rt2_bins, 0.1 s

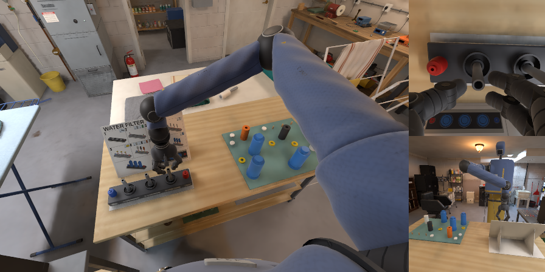R 606 88 145, 0 2 -100, -9 100 2, 26, tips 0 -25 177, 15 24 178, -15 23 178. Head -9 48. Camera 136 -16 879, 66 -11 -74, -16 -99 0

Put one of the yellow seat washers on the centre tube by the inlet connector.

0 127 128 134 128 128 128 211 128 128 128 128 128 128 128 128 128 128 128
